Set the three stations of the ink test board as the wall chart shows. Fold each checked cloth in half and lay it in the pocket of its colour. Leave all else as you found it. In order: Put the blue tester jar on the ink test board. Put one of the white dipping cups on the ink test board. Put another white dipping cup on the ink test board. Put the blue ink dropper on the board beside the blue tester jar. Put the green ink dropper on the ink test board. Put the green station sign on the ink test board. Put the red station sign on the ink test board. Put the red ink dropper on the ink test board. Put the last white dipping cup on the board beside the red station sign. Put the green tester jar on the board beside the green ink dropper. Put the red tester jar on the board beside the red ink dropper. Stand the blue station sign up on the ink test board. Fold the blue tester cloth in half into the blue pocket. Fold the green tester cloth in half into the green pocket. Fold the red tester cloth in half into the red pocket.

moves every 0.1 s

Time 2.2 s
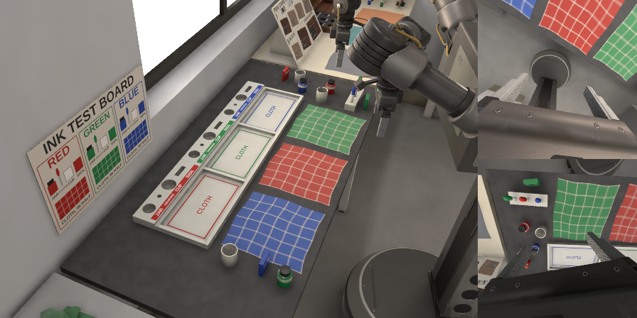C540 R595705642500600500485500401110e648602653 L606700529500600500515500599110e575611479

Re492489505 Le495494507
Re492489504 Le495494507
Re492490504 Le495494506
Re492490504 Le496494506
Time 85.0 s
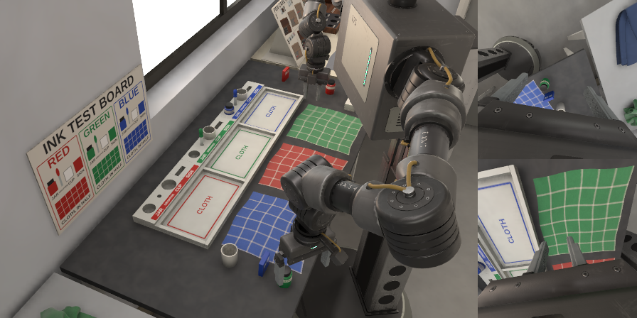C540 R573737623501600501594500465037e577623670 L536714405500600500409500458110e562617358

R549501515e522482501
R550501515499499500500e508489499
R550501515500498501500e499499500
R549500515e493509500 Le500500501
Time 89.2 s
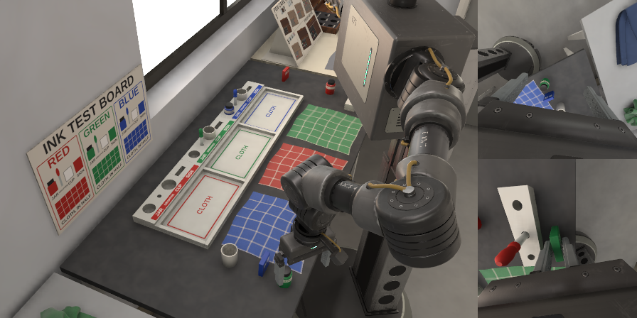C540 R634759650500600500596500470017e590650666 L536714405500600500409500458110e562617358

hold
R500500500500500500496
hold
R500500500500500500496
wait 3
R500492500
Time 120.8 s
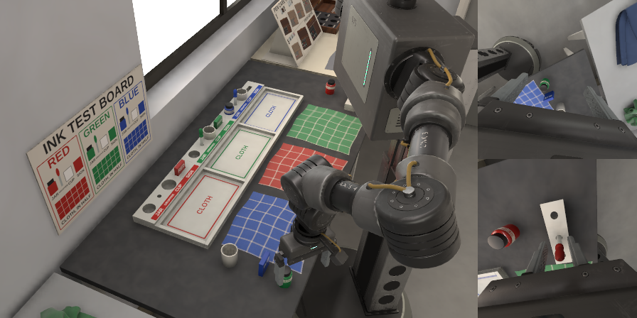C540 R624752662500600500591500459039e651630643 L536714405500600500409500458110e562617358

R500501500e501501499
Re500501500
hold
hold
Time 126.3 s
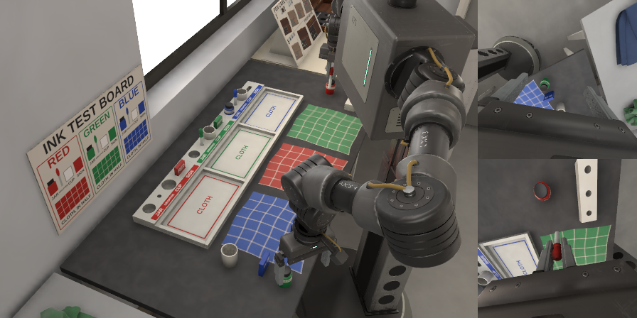C540 R592733655500600500591500458015e632615657 L536714405500600500409500458110e562617358

R454499479
R455500476
R456500475e452512519
R456500474e448513515
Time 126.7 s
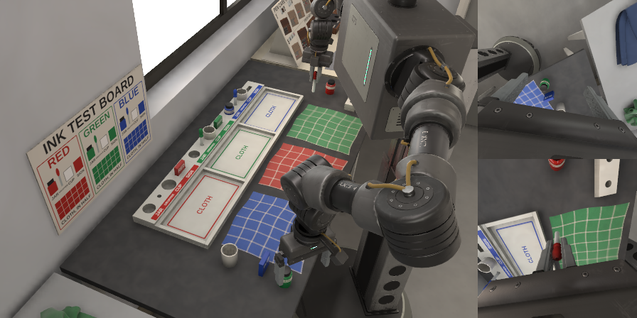C540 R574733646500600500591500458015e615620665 L536714405500600500409500458110e562617358

R456500473
R457500472e434506512
R457500472e427502508
R458500472
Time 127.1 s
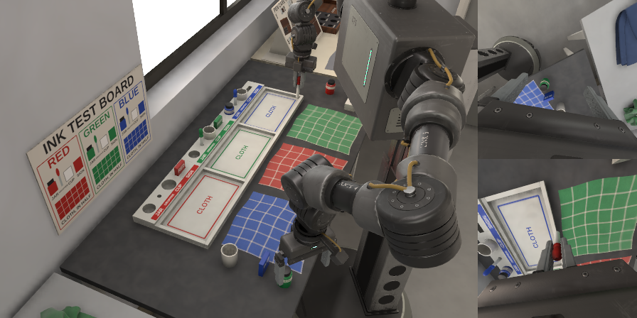C540 R557733636500600500591500458015e590622670 L536714405500600500409500458110e562617358

R459501472
R461500474
R465500476
R472499482
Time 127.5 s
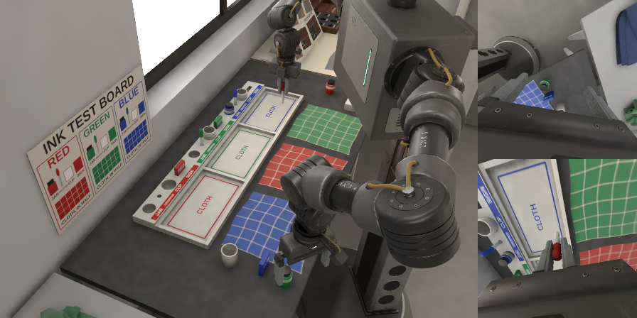C540 R542733626500600500591500458015e568627669 L536714405500600500409500458110e562617358

R480500487
R489500493
hold
hold
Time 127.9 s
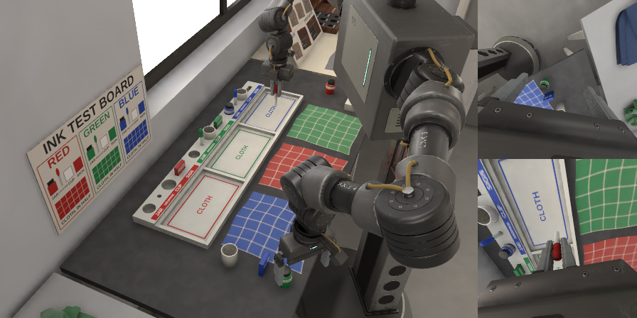C540 R536733622500600500591500458015e560628667 L536714405500600500409500458110e562617358

hold
hold
B500500501
B500500508
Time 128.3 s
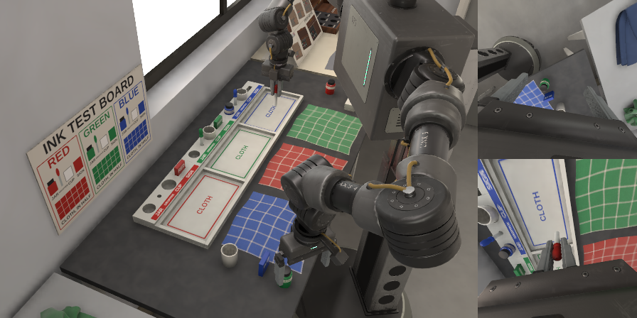C540 R536733622500600500591500459015e560628667 L536714405500600500409500458110e562617358

B500500521
L501500499 B500500536
R499499499501500500500 B500500550
R499499498 B500500560
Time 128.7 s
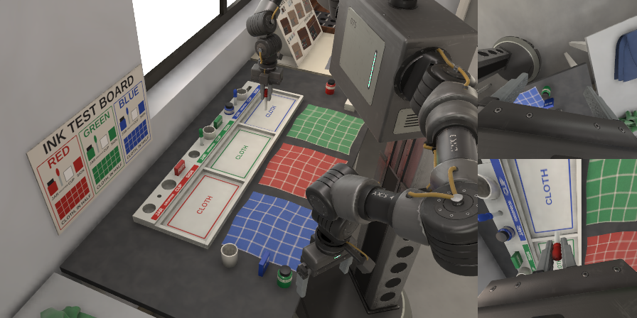C540 R523733613500600500595500469015e546628662 L549714397500600500415500447110e577617354

L501500499 B500500568
R500500499 B500500572
L501500500 B500500574
B500500572
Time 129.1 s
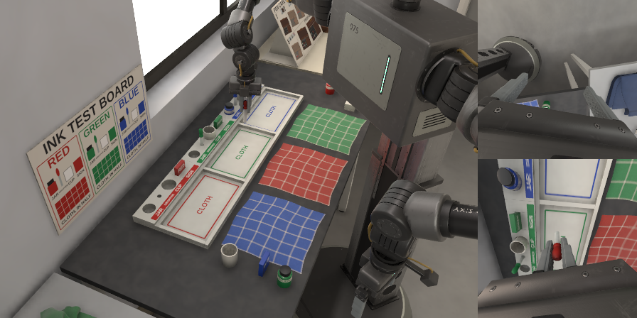C540 R504733592500600500600500491015e515629645 L576714387500600500428500430110e612617351

B500500565
B500500557
R500500501 B501500546
B501500533
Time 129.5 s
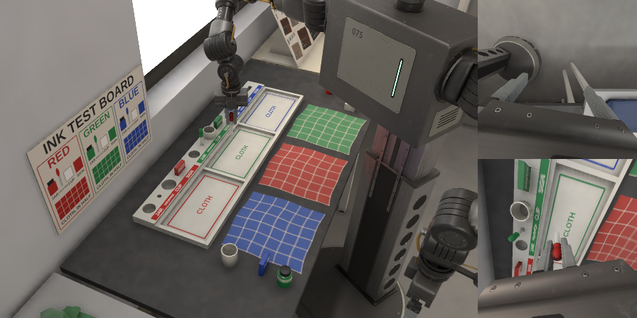C540 R493733575500600500600500506015e493629627 L596714383500600500440500420110e640617354

L499499501 B500500517
R500500501 L498499501
R501500502
hold
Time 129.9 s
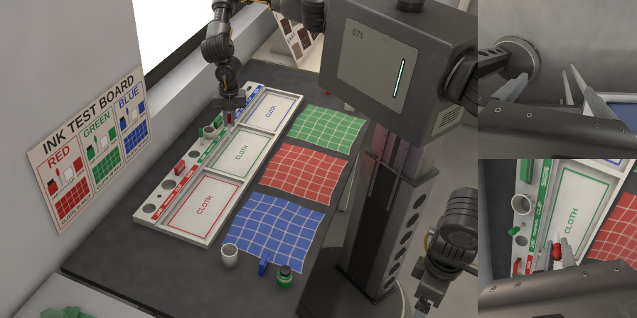C540 R492733573500600500600500508015e490629624 L598714384500600500442500419110e644617355

hold
hold
R496500493500501500500
R491500487500503500500
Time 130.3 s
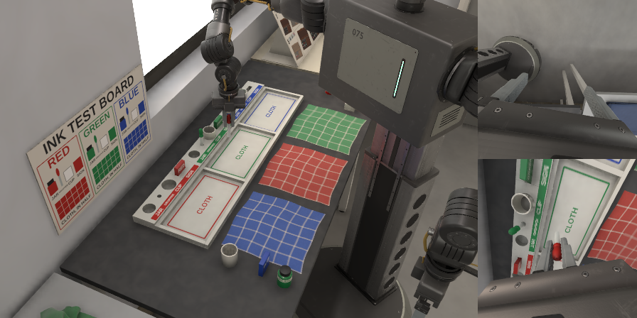C540 R491733572500600500600500507015e490629623 L598714383500600500442500419110e644617355

R485500478500505500500
R481500471500507500500
R476501465500508500500
R474501461500509500500
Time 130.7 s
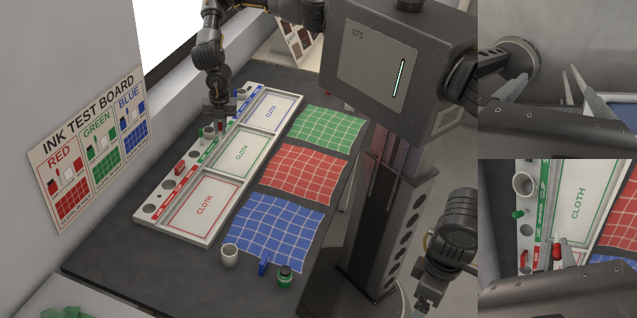C540 R483733560500600500600500498015e482631614 L598714383500600500442500419110e644617355

R473500460500509500500
R474500460500509500500e476502460
R473500460500509500500e478500459
R473501459500509500500
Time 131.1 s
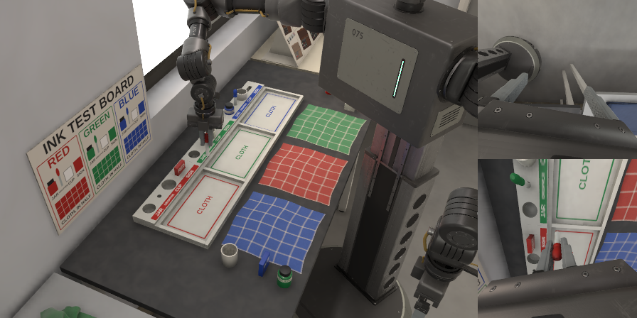C540 R474733546500600500599500487015e472632598 L598714383500600500442500419110e644617355

R472501460500509500500
R471501461500510501500
R470500463500510501500
R469500464500509501500
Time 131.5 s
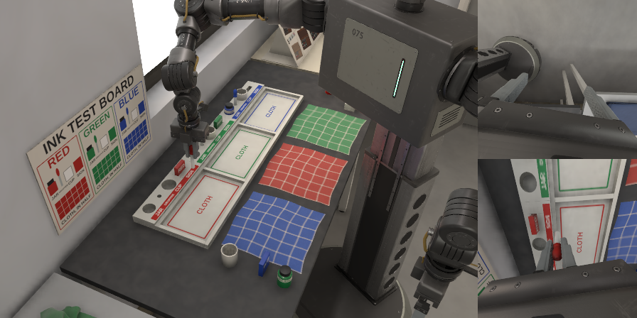C540 R461734529500600501596500472015e466634583 L598714383500600500442500419110e644617355

R466501465499509500500
R464502468499509500500e493500465
R462502472500509500500
R460503475500508501500
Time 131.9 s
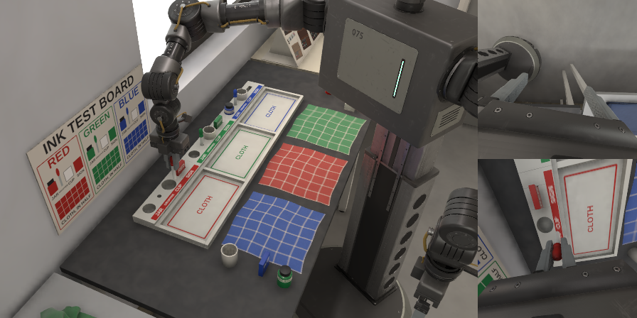C540 R446735517501600500592500461015e463634568 L598714383500600500442500419110e644617355

R464507479
R470511483
R481514490
R490516495
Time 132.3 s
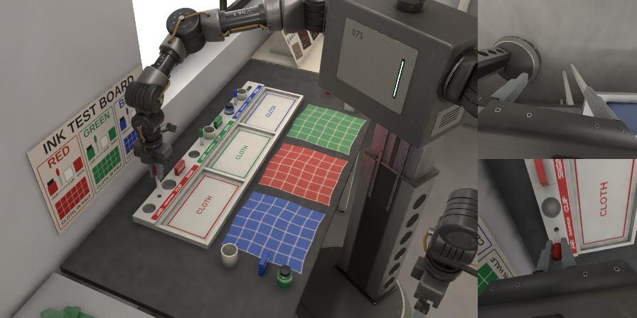C540 R436739511500600500591500458015e463638556 L598714383500600500442500419110e644617355

R497514499
R499509501
R500504500
R500502500
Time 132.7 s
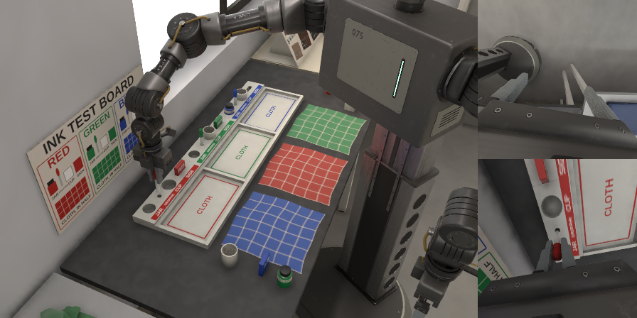C540 R435742511500600500591500458015e463640555 L598714383500600500442500419110e644617355

hold
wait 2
R500501500
R500502500
R501503500
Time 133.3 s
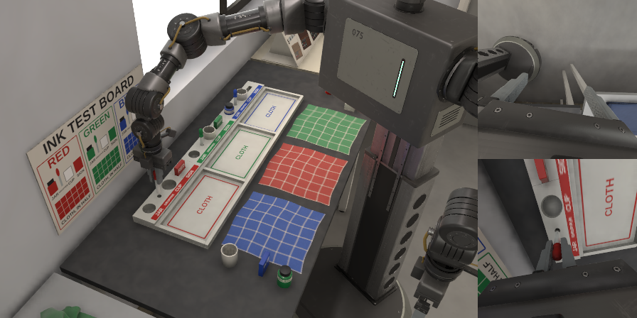C540 R435743511500600500591500458015e463641554 L598714383500600500442500419110e644617355

R501503500
R500504499
R500505500
R500506500
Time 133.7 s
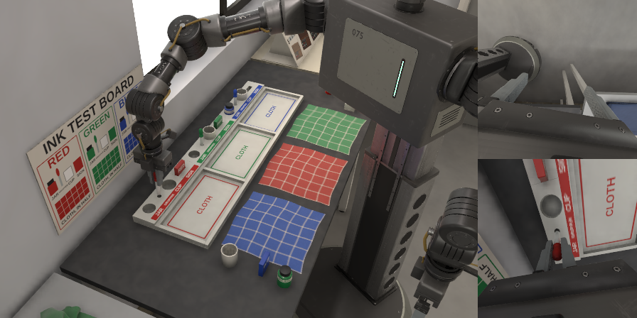C540 R435745511500600500591500459015e464642554 L598714383500600500442500419110e644617355

R500506501
R500506500
R500506500
R500506500
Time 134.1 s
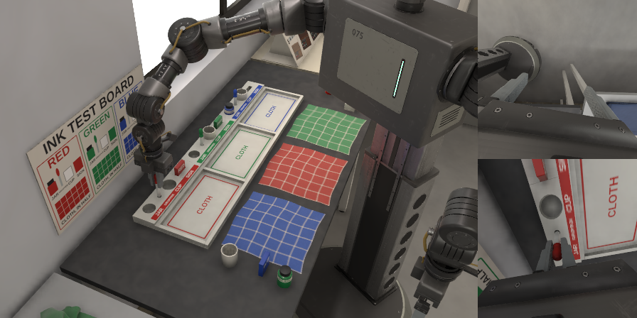C540 R435747511500600500591500458015e464643553 L598714383500600500442500419110e644617355

R500506500
R500506500
R500505500
R500505500
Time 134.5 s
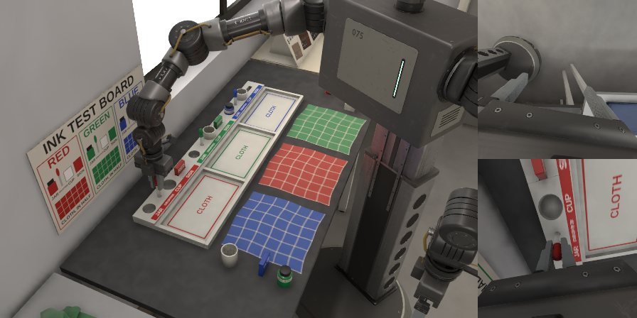C540 R435749511500600500591500458015e464645552 L598714383500600500442500419110e644617355

R501506500
R501506500
R500506500
R500506500
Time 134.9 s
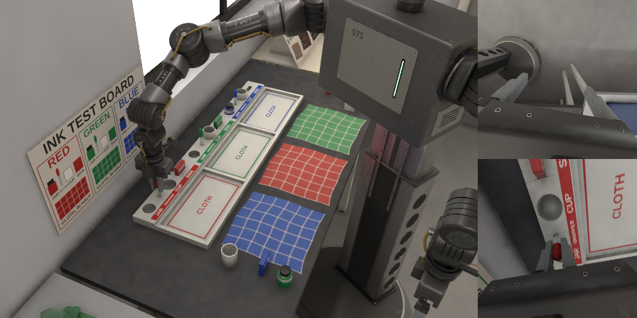C540 R435752511500600500591500458015e465647551 L598714383500600500442500419110e644617355

R500506501
R500504500
R500500500
hold
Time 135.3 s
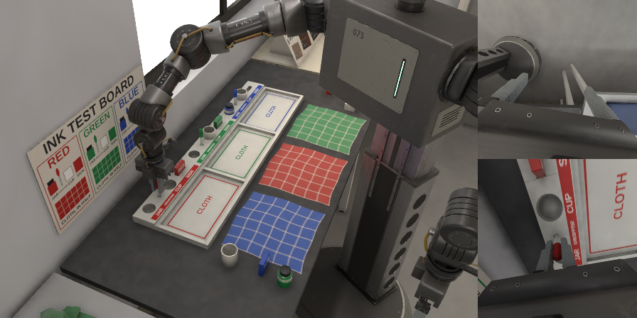C540 R435752511500600500591500458015e465647551 L598714383500600500442500419110e644617355

hold
hold
hold
hold
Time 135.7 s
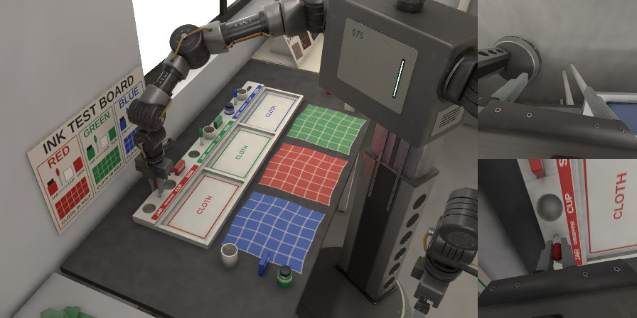C540 R435752511500600500591500458015e465647551 L598714383500600500442500419110e644617355

R500500500500500500525
hold
hold
hold
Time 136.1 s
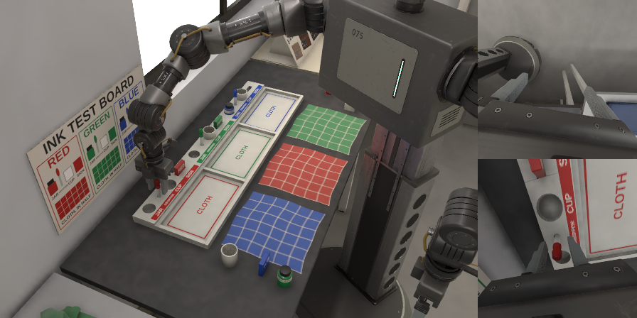C540 R435753511500600500591500458040e465647551 L598714383500600500442500419110e644617355

R500496500
R500488500
R500478500
R500471501
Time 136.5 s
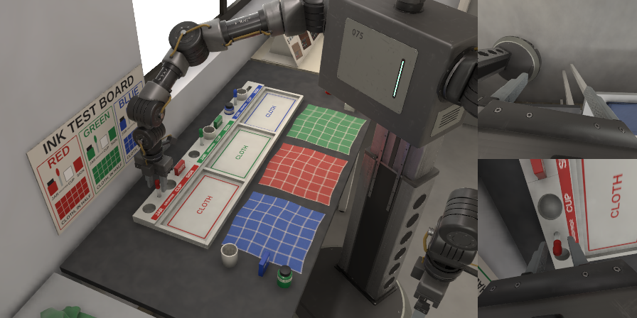C540 R435750511500600500591500459040e464645553 L598714383500600500442500419110e644617355

R500469500
R500473501
R500480500
R500490500
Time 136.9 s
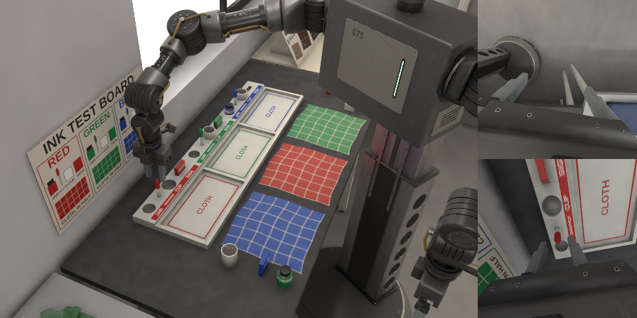C540 R435738511499600500591500459040e463638556 L598714383500600500442500419110e644617355

hold
hold
R506500494
R513500488500500500503
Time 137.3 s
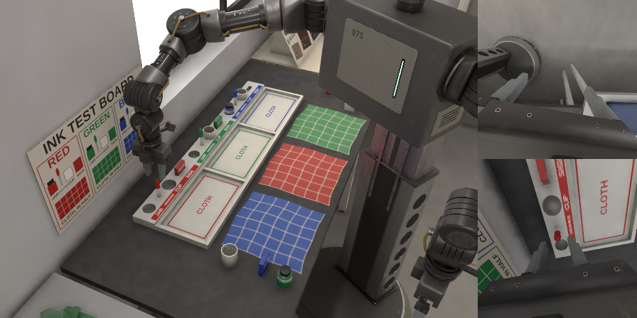C540 R436737511500600500591500458040e463638556 L598714383500600500442500419110e644617355

R521500479
R525500474500501500507
R531500468e501501479
R535500465500500500505
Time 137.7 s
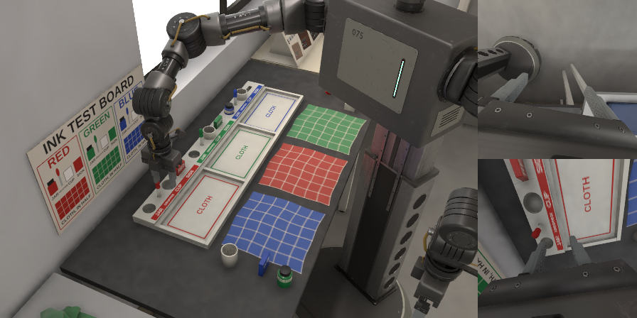C540 R445737501500600500591500458047e463639551 L598714383500600500442500419110e644617355

R537500463
R536500464500500499505
R536500463
R536500464500500500505
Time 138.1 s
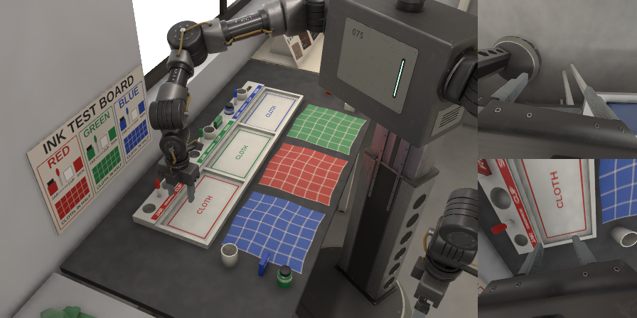C540 R459737486500600500591500458057e465641540 L598714383500600500442500419110e644617355

R537500463
R537500464500500500504e510503464
R537500463
R536500464
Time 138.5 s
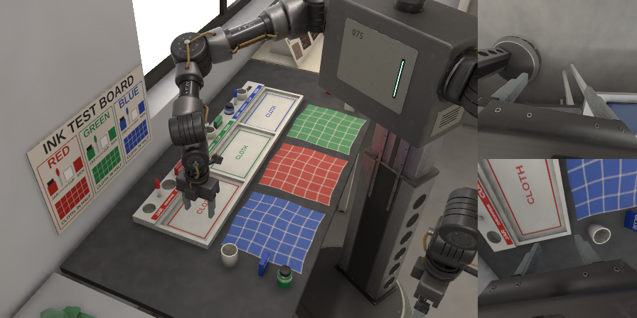C540 R472737473500600500591500458066e469643526 L598714383500600500442500419110e644617355

R536502464
R535505465
R531509468
R527512473
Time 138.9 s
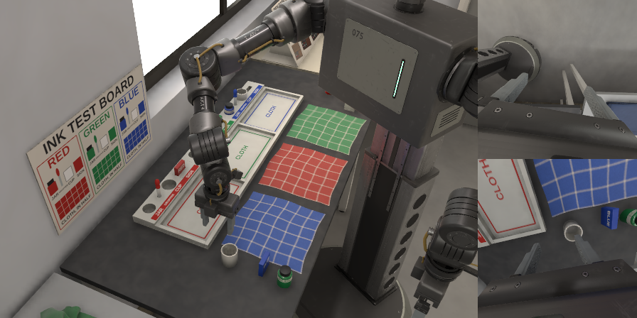C540 R487739458500600500591500458066e476646512 L598714383500600500442500419110e644617355

R519515481
R512516488
R505514495
R502509499
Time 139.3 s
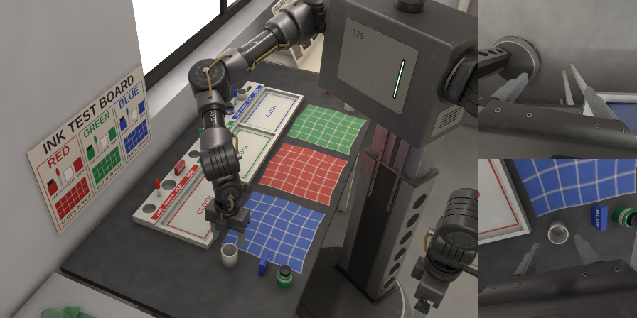C540 R493745452500600500591500458066e481651506 L598714383500600500442500419110e644617355

R500504500
R500502500
hold
hold
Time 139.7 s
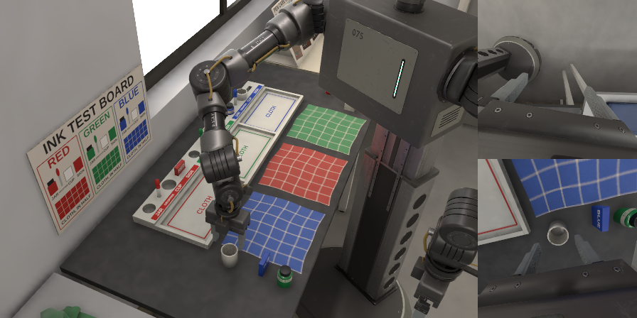C540 R493746452500600500591500458066e482652506 L598714383500600500442500419110e644617355

R501507500
R501515500e505506496
R502523500
R501526500
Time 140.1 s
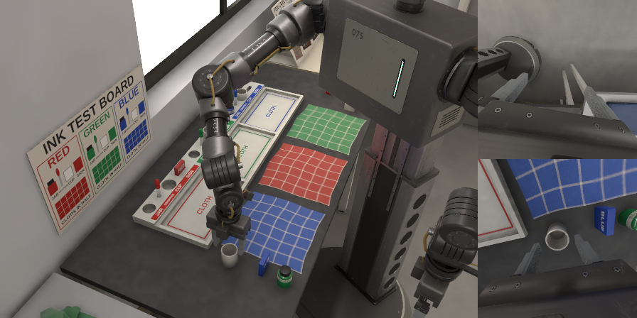C540 R493752452500600500591500458066e483654505 L598714383500600500442500419110e644617355

R501525500
R500521500
R500512500
hold
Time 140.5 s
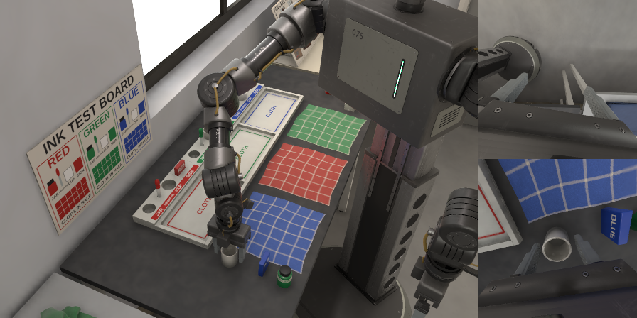C540 R493760452500600500591500458066e487659504 L598714383500600500442500419110e644617355

hold
hold
R499499500500500500496
hold
hold
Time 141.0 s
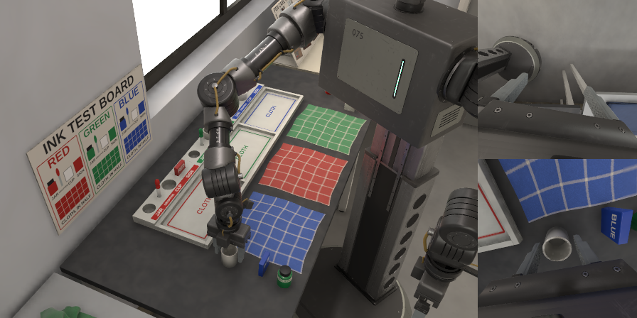C540 R493759452500600500591500458062e487659504 L598714383500600500442500419110e644617355

R500500500500500500496
hold
R500500501500500500496
hold
